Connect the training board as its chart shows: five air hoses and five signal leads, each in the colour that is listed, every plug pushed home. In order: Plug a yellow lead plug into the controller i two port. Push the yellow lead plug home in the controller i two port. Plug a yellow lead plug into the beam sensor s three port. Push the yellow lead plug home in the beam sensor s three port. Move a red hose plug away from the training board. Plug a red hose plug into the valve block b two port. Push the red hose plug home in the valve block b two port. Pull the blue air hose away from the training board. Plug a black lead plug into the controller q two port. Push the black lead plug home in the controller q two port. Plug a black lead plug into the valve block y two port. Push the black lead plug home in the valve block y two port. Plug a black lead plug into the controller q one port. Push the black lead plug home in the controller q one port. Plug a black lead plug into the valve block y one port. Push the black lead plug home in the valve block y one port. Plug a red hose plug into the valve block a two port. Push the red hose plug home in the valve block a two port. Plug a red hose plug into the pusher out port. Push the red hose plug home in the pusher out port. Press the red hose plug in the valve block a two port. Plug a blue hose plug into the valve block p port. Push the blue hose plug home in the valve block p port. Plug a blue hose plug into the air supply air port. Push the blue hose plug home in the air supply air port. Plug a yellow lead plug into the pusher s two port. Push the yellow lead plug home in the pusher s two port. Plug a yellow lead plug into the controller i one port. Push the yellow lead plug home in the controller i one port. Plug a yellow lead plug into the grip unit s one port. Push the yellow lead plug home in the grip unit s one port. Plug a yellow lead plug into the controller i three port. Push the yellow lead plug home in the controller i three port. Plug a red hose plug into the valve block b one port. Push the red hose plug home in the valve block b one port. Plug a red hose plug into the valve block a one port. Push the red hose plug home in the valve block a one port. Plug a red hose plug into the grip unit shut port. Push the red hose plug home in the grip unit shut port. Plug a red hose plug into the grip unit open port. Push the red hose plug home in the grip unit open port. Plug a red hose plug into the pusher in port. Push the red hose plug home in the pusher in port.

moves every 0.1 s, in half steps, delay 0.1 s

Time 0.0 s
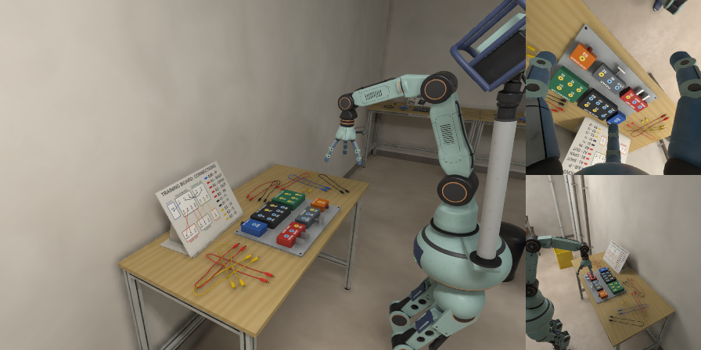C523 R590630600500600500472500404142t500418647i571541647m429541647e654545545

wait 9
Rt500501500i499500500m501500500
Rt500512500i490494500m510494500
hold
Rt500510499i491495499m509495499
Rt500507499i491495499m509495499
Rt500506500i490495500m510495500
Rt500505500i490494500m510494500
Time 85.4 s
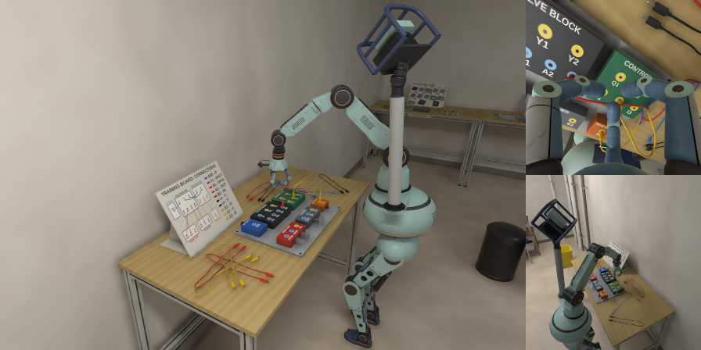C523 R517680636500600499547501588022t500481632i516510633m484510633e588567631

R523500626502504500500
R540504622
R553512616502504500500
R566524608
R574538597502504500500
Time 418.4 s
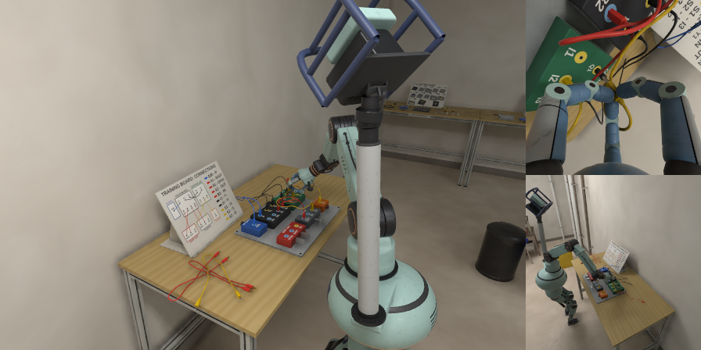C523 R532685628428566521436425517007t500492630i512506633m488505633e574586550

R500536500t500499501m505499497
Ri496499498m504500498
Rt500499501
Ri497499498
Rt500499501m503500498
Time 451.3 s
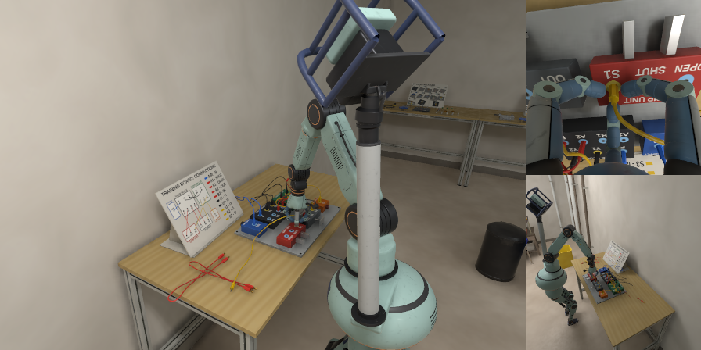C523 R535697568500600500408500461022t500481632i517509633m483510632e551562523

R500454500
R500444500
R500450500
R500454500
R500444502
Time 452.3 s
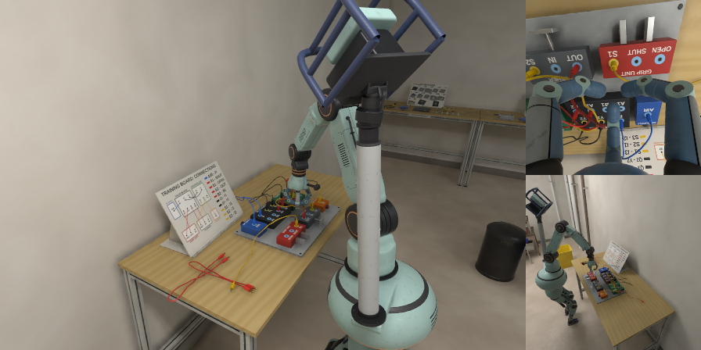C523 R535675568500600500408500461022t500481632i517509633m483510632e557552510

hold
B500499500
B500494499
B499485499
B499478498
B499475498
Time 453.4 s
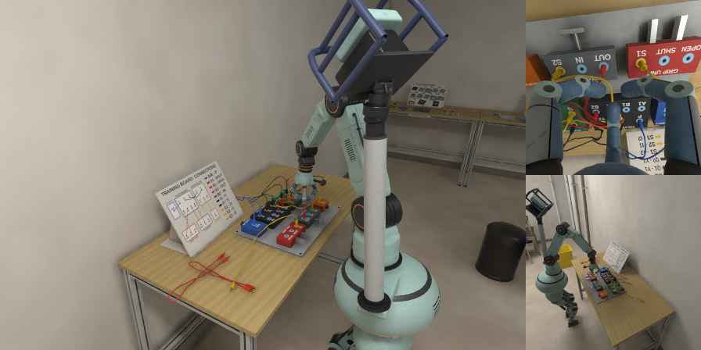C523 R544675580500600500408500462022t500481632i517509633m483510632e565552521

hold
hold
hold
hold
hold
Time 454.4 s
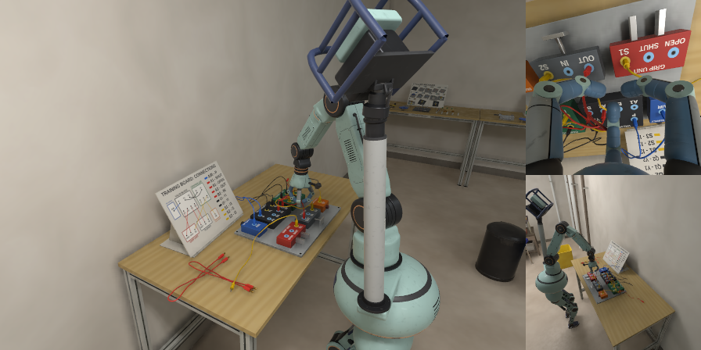C523 R535675569500600500404500473022t500481632i517509633m483510633e562550514

R423500413498514500500
R423500413498514502500
R421500409498514502500
R419500408500512502500
R419500410500512502500
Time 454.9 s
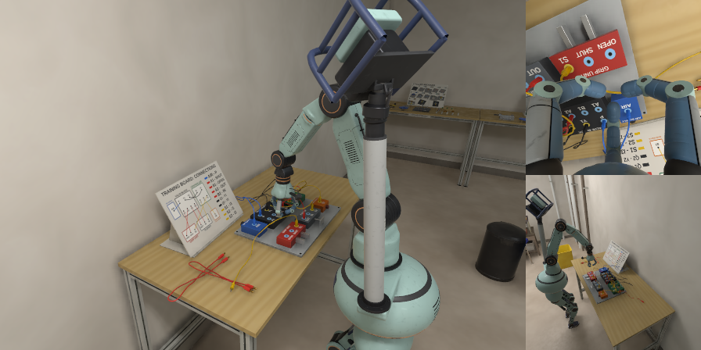C523 R516675548501600501401501485022t500481632i517509633m483510633e558548506

R419502410498512502500
R421506413498512502500
R423514413498512502500
R421520411498514502500
R423530413498514502500
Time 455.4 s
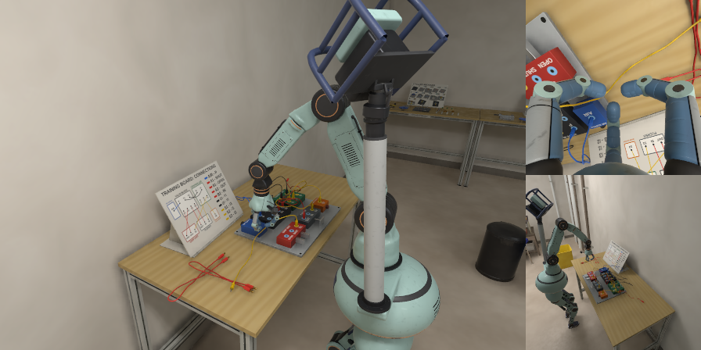C523 R493677521501600501400501498022t500481632i517509633m483510633e546551498

R425540415498514502500
R430554424498516502500
R437564431498516502500
R456560450498512502500
R474552470500510502500
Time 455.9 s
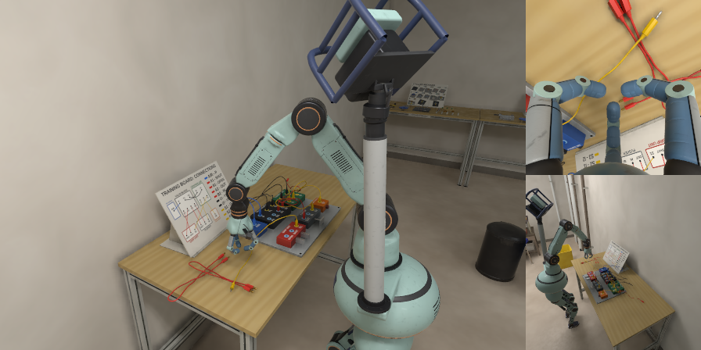C523 R474690501501600500401501512022t500481632i517509633m483510633e529562493

R486564484500510502500
R489578488500508502500
R493554495
hold
R502500500
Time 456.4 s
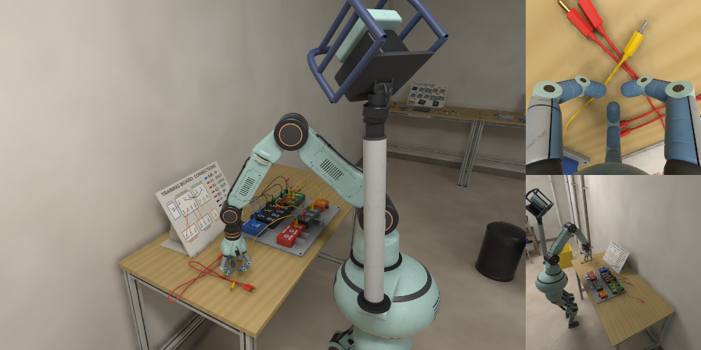C523 R471705497500600500402500518022t500481632i517509633m483510633e520570493

hold
R500502500
R501508504
R505516507498502500500
R507520507
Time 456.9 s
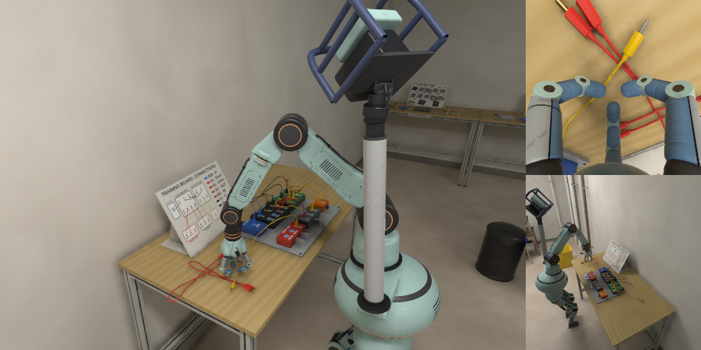C523 R471706498500600500402500518022t500481632i517509633m483510633e519571494

R507522507
R505524505
R502524502
R500518500
R500512500
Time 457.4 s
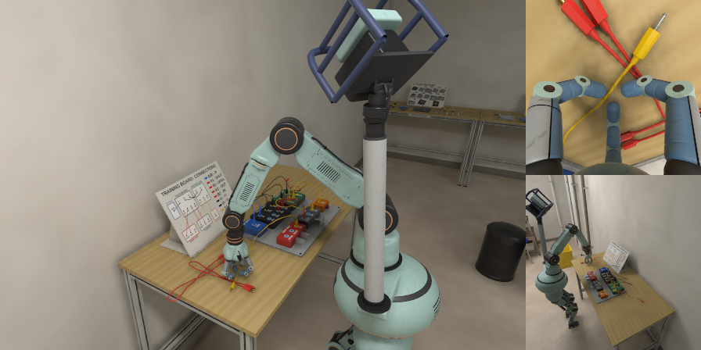C523 R473712499500600499402500519022t500481632i517509633m483510633e517575495

R498506500
hold
hold
Rt500504500i496498500m504498500
hold
Rt500504500i496498500
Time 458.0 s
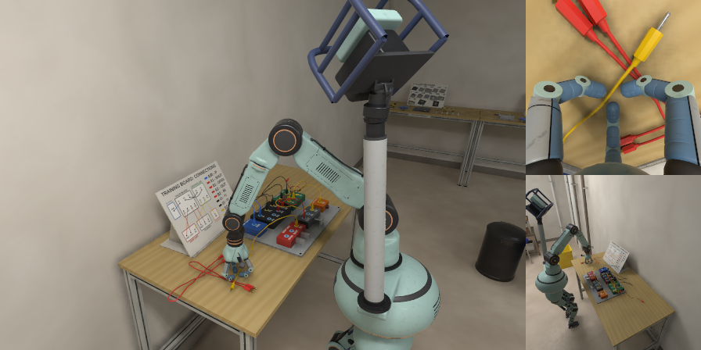C523 R472713499500600500402500519018t500483632i515508632m485508632e516575495

Rt500503501i496498501m504498501
Rt500503501i496498501
Rt500503501i496498501m504498501
Rt500504500i496498500m504498500
R502504500500500498500t500504500i495498500m504498500
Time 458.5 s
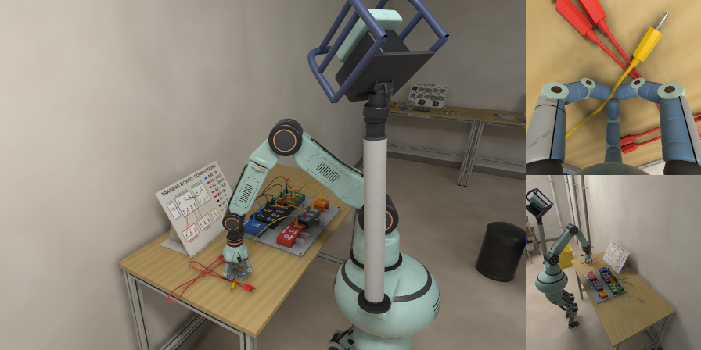C523 R472712499500600499402500519008t500488633i510505633m489506633e516575495

Rt500505500i495498500m505497500
Rt500505500i497499500
Rt500501499i499500499m505497499
R500506500t500503498i495497497m504497497
Rt500506495i491495493m508495493
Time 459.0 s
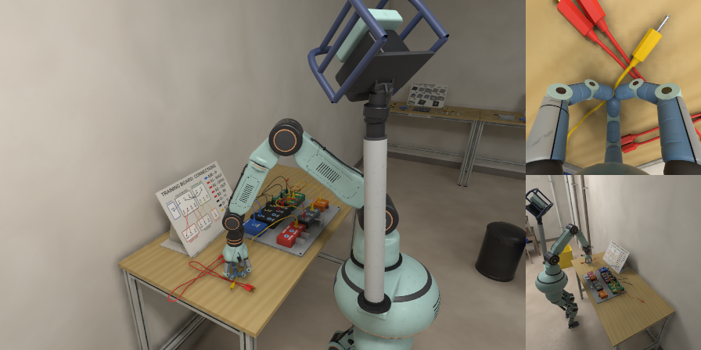C523 R472712499500600500402500519004t500490634i509505634m492505634e516575495

Rt500510493i487493490m512493490
Ri487493490
hold
Ri488493491
hold
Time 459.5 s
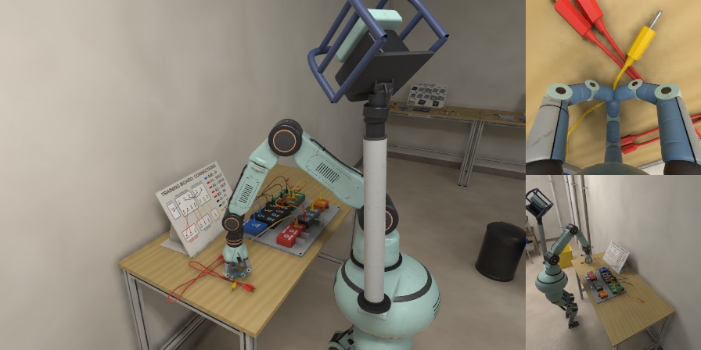C523 R472712499500600500402500519001t500492632i508505632m492504632e516575495

hold
hold
hold
hold
R502496500
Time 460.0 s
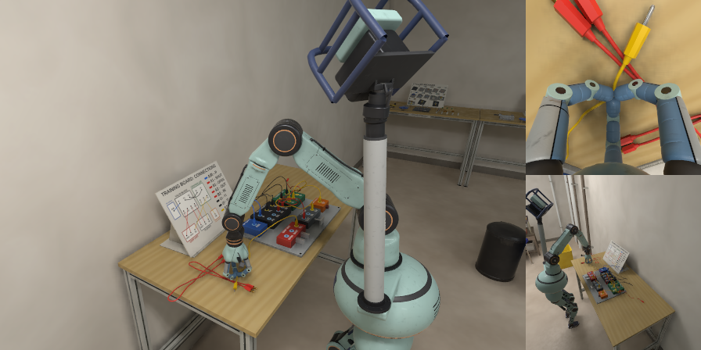C523 R472712499500600500402501519002t500492632i508505632m492504632e516575495

R502486502
R505474507
R510468515
R513474526
R518484535
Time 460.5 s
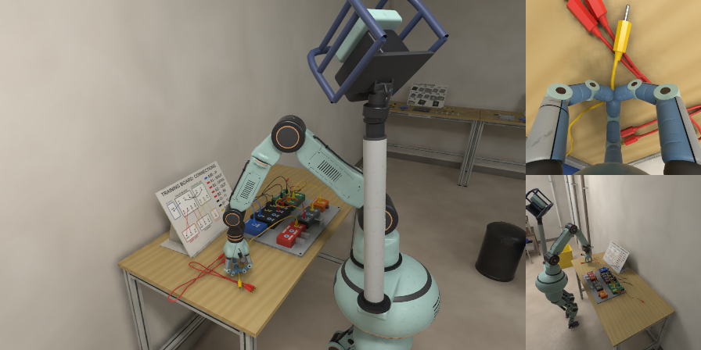C523 R474708500500600500402501519001t500492632i507504633m492504632e519572496

R519494539
R521502539
R521508539
R519514537
R516516530
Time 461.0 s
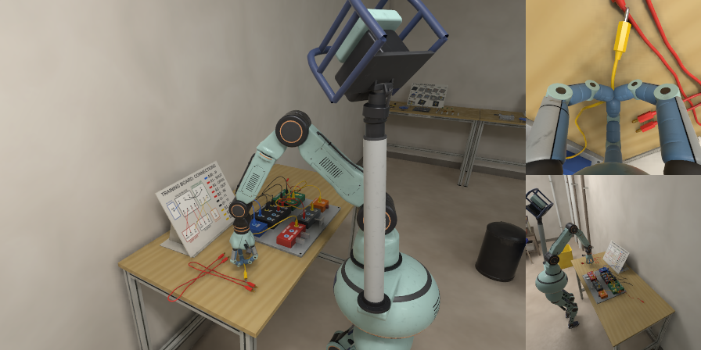C523 R479707512500600499402500519001t500492632i507505633m492504632e523570502

R511514520
R507514511
R505518509
R505516507
R503508504
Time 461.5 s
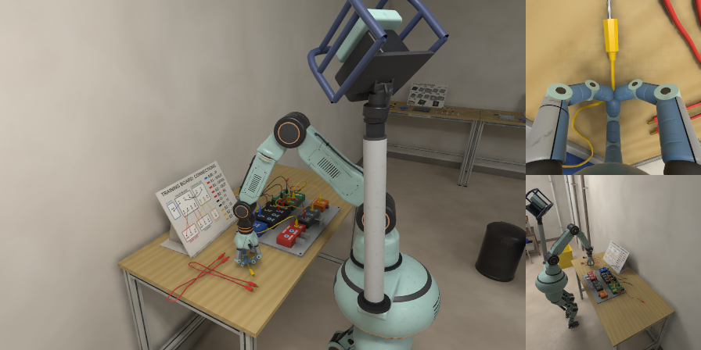C523 R482711516501600499402501519001t500492633i508505633m492504633e521572505

hold
hold
hold
Rt500507495i490494492m510495492
Rt500500497i497498496m503499496
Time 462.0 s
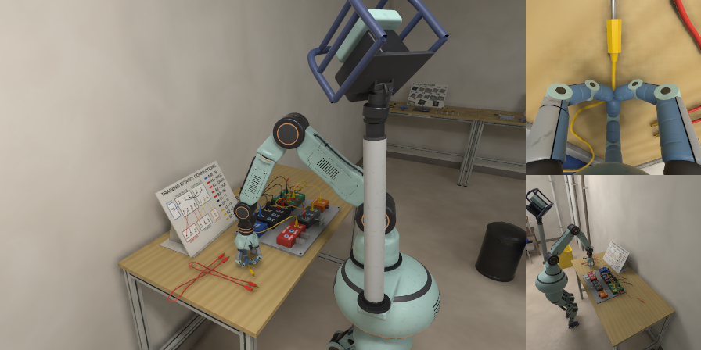C523 R482712516501600500402501519001t500492633i508505633m492504633e521573505

Rt500492499i506503499m494504499
Rt500489500i509505500m491505500
Rt500490501i510506501m490506501
Rt500495501i506503501m495503501
Rt500499501i502501501
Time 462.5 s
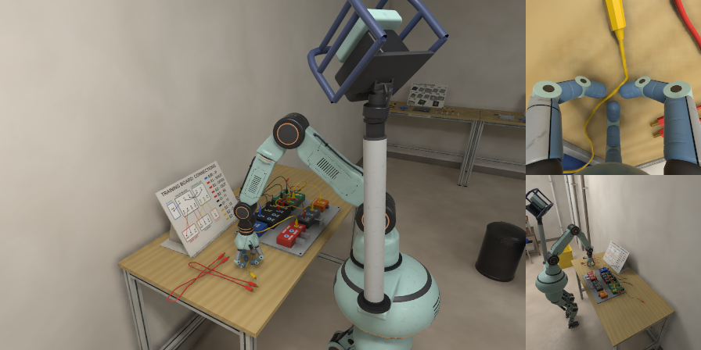C523 R482712516501600500402501519023t500480632i517510632m483510632e521573505

hold
hold
hold
R500494500
R500484500
R500466500500502500500
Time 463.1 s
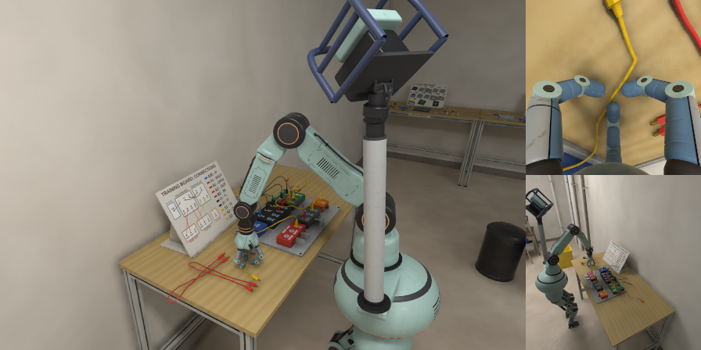C523 R482711516501600500402501519023t500481633i517510633m483510632e522572505

R500446500498504500500
R500438498490516497500
R503446496481534491500
R503460494476546485500
R505478493474550482500
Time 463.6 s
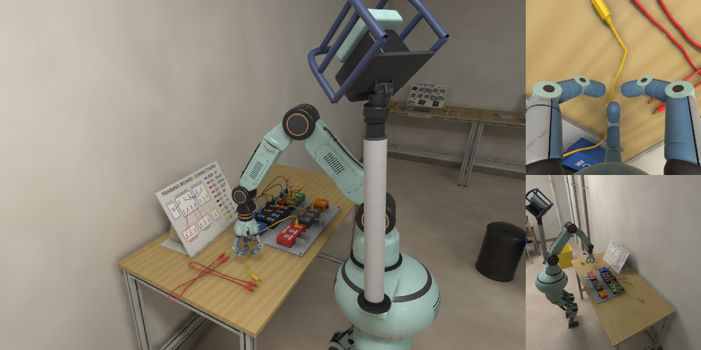C523 R483696515505599487409510540023t500481633i517510633m483510632e529565505

R505490491474550480500
R508498489475550476500
R506504489477548475500
R506512489477548473500
R505514491481540475500
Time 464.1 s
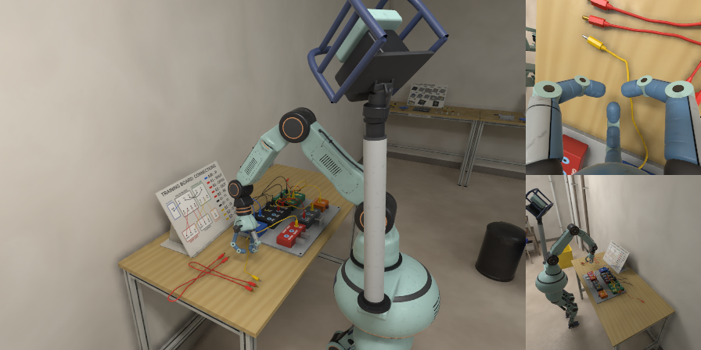C523 R484695512513592464437536569023t500481633i517510633m483510632e527569510

R505516495487528480500
R503524496488524482500
R502536498487528478500
R502534500489526478500
R500518500
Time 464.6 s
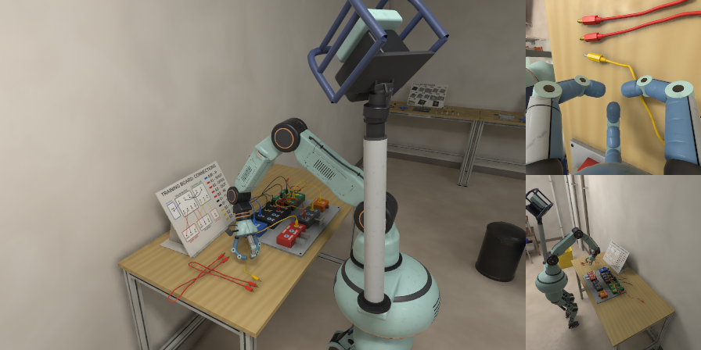C523 R486702510519583448468556577023t500481633i517510633m483510632e521580517

hold
hold
hold
R504502486500492500500
R508506471500482500500
